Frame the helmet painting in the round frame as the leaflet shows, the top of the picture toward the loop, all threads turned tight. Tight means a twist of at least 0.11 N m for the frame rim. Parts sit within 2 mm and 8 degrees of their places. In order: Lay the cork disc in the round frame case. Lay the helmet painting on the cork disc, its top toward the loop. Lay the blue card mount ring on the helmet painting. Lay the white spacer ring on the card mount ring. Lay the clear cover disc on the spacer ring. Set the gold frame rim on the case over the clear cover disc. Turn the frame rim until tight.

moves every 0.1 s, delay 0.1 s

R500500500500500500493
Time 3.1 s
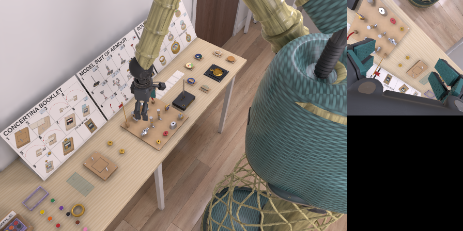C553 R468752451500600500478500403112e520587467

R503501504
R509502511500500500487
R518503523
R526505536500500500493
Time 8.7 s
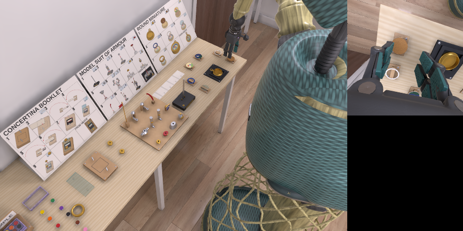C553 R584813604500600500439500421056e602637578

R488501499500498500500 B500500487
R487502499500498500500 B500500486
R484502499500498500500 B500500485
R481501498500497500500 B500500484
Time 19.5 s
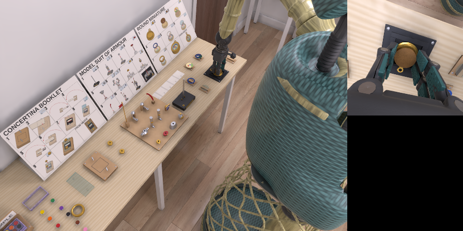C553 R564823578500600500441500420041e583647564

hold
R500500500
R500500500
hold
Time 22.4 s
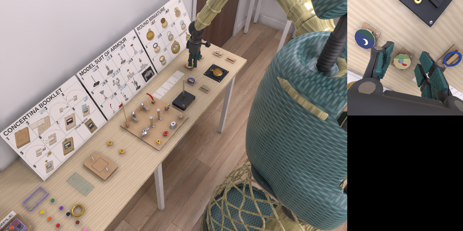C553 R526819592500600500472500404056e584658568

R489507503500498501500
R496505501
R499501500
hold
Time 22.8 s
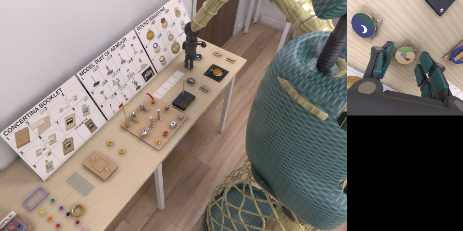C553 R523821593500600500474500403056e583662568

hold
hold
R498505500
R497509500
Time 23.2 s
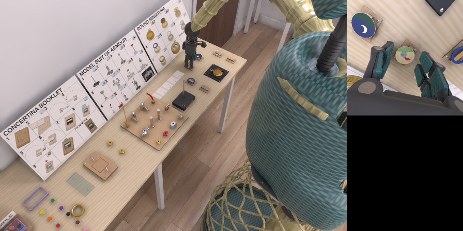C553 R523822593499600500474500403056e582662568

R498510500
R499508501
R500505500
hold
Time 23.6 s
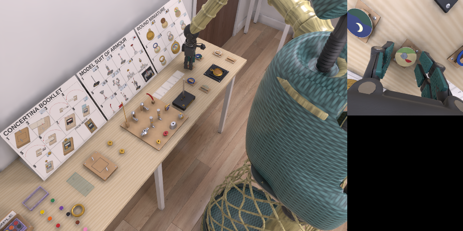C553 R523826594500600500474500403056e581666568

R500501499
R500500499500500499483
R500500500
hold
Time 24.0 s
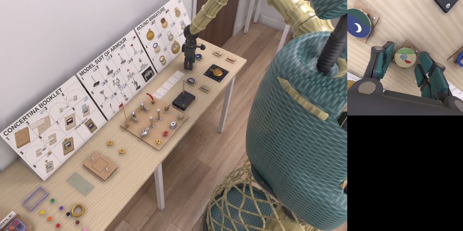C553 R523826594500600500474500403042e581666568

hold
hold
hold
R504492498500501500500
R509485496500503500500
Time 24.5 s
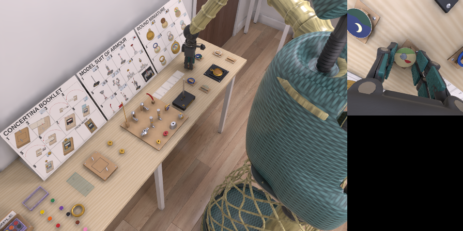C553 R523825593500600500473500404042e581665568

R521480492500507501500
R534480487500512500500
R542485484500515500500
R546491482500517499500
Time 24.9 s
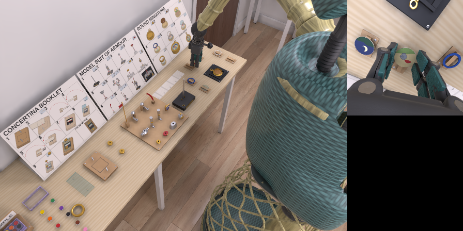C553 R536817588499600501458500409042e584651566

R546497483499518499500e503479495
R542500484499518499500e502485496
R537504486500518499500e498491496
R533506488500517499500e495496496
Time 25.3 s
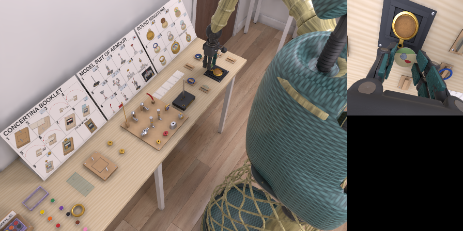C553 R555817582500600501435500424042e584643564

R525508490500514500500e494500497
R518509493500511500500e494504499
R512509495e495506500
R506509498e497507501
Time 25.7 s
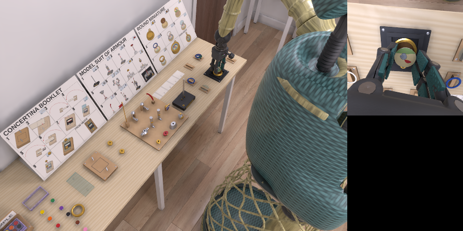C553 R564821578500600501423500436042e582645563

R502506499e498506501
R500502500500500500500e499502500
Re500500500
hold
